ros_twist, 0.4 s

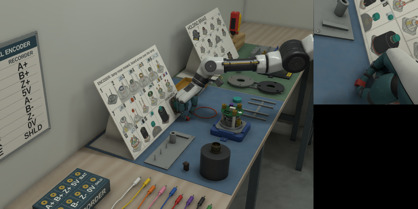R 612 -408 17, 0 0 -100, 97 24 0, 1, tips 15 34 124, 17 56 125, 6 44 69, -10 40 61, -21 40 56. Base. Camera 1015 934 797, -18 -87 -46, -98 20 0

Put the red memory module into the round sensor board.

twist: {linear: {x: -0.037, y: 0.041, z: 0.102}, angular: {x: 0.01, y: 0.05, z: 0.20}}
gripper: {position: 0.000}
thumb: {thumb_x: 0.000, thumb_y: 0.000, thumb_z: 0.000}
index: {index_x: 0.000, index_y: 0.000, index_z: 0.000}
middle: {middle_x: 0.000, middle_y: 0.000, middle_z: -0.008}
ring: {ring_x: 0.000, ring_y: 0.000, ring_z: -0.007}
little: {little_x: -0.001, little_y: 0.002, little_z: -0.005}
cmd_vel: {linear: {x: 0.000, y: 0.000}, angular: {z: 0.000}}
